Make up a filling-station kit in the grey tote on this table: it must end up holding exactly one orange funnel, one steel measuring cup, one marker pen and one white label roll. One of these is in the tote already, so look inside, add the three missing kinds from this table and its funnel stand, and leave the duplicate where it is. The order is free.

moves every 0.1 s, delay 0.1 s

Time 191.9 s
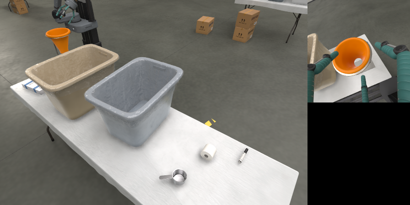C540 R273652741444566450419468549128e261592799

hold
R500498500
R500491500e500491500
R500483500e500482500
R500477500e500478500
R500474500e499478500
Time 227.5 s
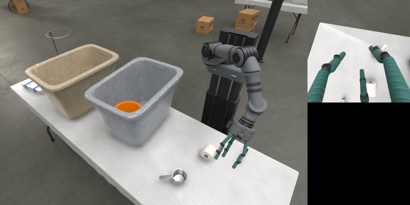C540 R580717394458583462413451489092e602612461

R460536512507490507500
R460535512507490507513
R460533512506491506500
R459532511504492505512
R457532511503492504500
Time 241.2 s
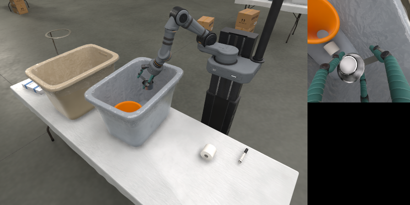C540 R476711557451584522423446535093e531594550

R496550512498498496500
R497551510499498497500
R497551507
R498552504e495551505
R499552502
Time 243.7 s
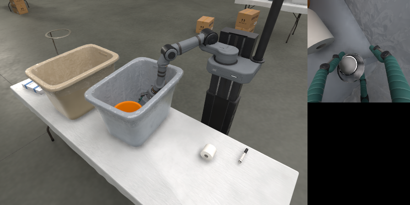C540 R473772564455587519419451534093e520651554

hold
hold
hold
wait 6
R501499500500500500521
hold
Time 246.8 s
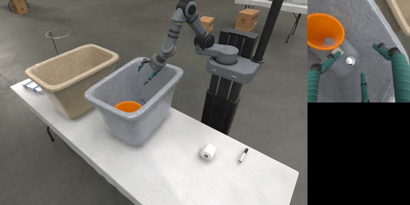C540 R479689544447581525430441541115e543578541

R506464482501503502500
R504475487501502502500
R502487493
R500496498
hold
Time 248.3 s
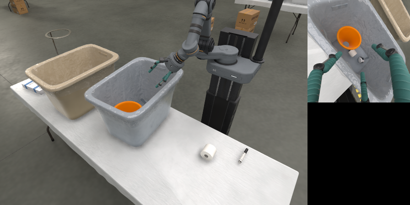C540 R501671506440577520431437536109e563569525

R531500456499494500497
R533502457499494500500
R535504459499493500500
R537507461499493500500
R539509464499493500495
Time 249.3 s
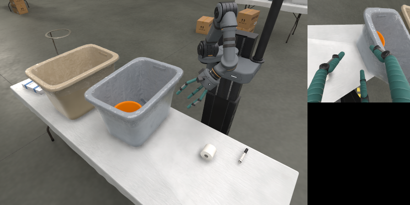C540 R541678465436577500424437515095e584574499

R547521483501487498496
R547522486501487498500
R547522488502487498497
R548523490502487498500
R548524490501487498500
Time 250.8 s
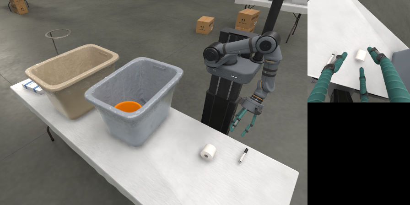C540 R615724446454581464433442454077e637607483

R528545499502489499500
R526547500501489499496
R523549500501490498500
R521550501502490498497
R520549501502490498500
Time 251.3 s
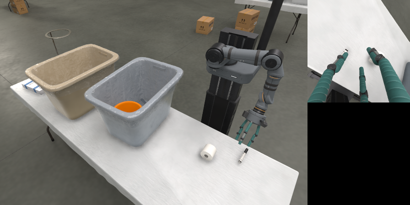C540 R630749446462583458443444440073e649630483

R519546501502490498500
R515538501501492499500
R511527501501494499500
R506514500
Re490505504
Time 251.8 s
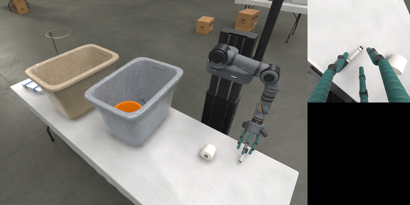C540 R639772447469584456453446430071e654651484

hold
hold
R500500500
R500500500500500499494
R500501498
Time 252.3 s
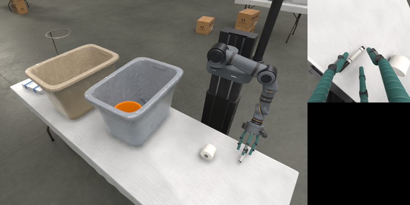C540 R640772447470585456453447430071e652652485

R499502497500500500490
R498503496500501500500
R498504496500501500493
R498504496500501500500
R498503497500501500492
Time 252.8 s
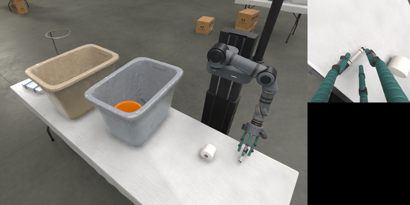C540 R639774445470585456452447430056e651653484

R499503497500501500500
R499503496500501500493
R498503497
R498504498500501500500
R499505498
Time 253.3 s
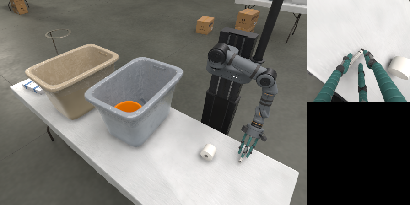C540 R638776443469585457451447431044e650655482

R500504499
R500504500
R500504500
R500504500
R500504500
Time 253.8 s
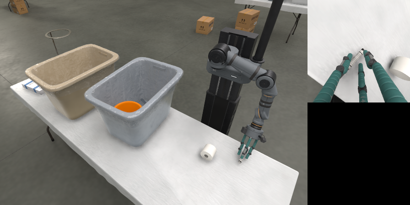C540 R638778443469585457450447431044e650658482

R500505500
R500505500
R500504500
R500504500
R500500500
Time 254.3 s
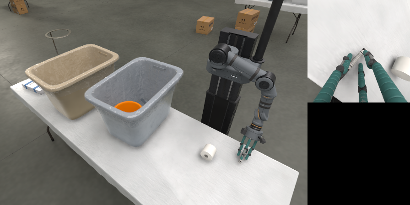C540 R638780443469585457450447431044e650660482

hold
hold
hold
hold
hold
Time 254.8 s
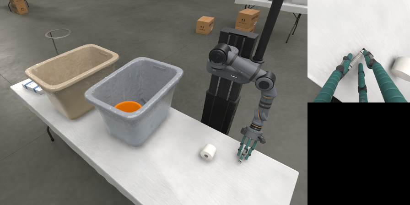C540 R638780443469585457450447431044e650660482

R501501500500500500460
R501501500500500500460
R500502500500500500460
R499501500500500500464
hold
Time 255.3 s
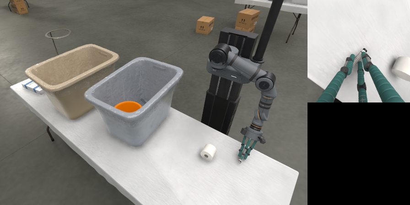C540 R638780443469585457450447431025e651660482

R500500500
hold
hold
R500487500
R499473500
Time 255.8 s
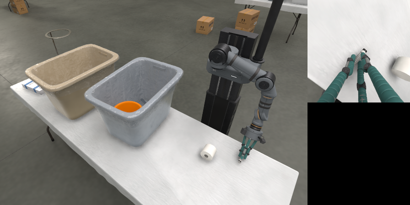C540 R638780443469585457450447431021e650660482

R497461500
R493454500
R489451501500502501500
R485450501499504502500
R480452501499506502500
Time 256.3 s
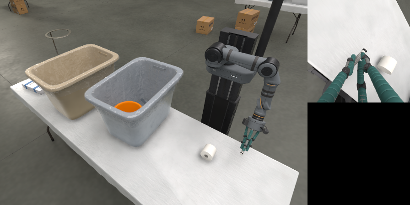C540 R635757443469585457449447432021e648639482

R477454501499507502500
R474455502499507502500e482460503
R472456502498507502500
R471456502498507501500
R471456502499507501500
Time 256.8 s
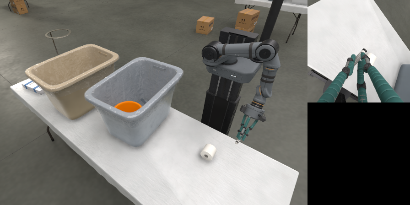C540 R621731444463583458443444440021e639615484

R471457502499507502500
R471457502499507502500
R471456502499507502500
R472456502499507502500
R472456502499507502500
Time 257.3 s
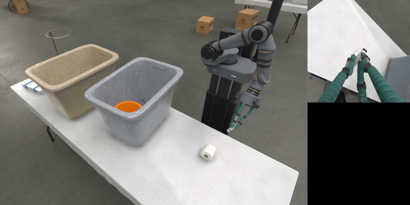C540 R606707445458582461437443448021e625594488

R472457502499507502500e470470516
R471456502499507502500
R471456502498507501500
R472456502498506501500
R474459502499506502500
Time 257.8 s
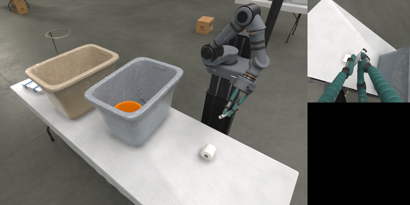C540 R591684447453581464432441457021e608576497

R479468502500505502500
R485477501499504502500
R492488500
R498496500500501501500
hold
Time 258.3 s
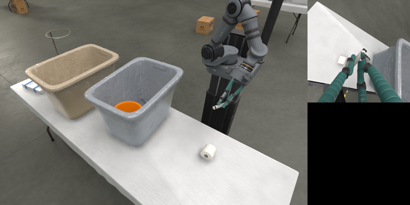C540 R583671448449579466430439463021e598569506

hold
hold
B500496500
B500490500
B499483500
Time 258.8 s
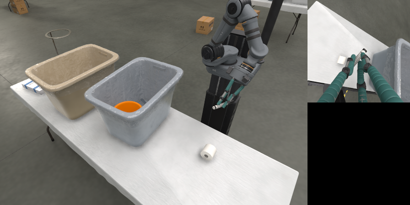C540 R582671448449579467430439462021e598569506

B499476500
B500469500
B499463501
B499458501
B499452500
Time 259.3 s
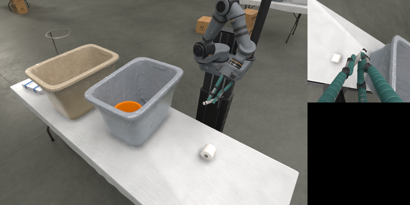C540 R570671458449579467430439462021e587569515

B498447500
B499442501
B499438501
B498435501
B498433500
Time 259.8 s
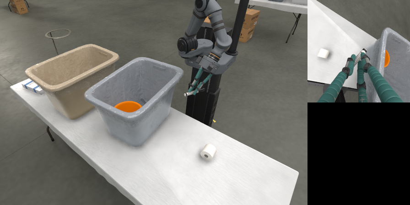C540 R546671478449579466430439462021e564569534

B498430500
B498429501
B498428501
B498428501
B498429501
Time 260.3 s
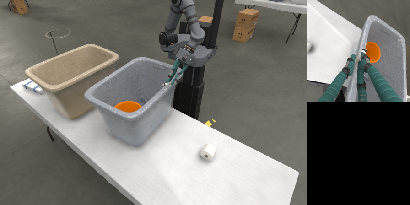C540 R516671502449579466431439462021e534569558

B498431501
B498433500
B498435500
B498438501
B498442501
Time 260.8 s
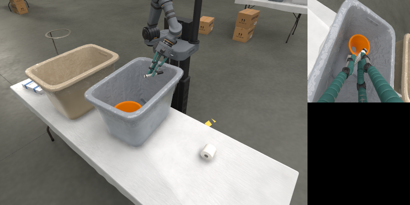C540 R488671526449579466431439462021e505569582

B499448500
B499452500
B498457500
B498464501
B499470501
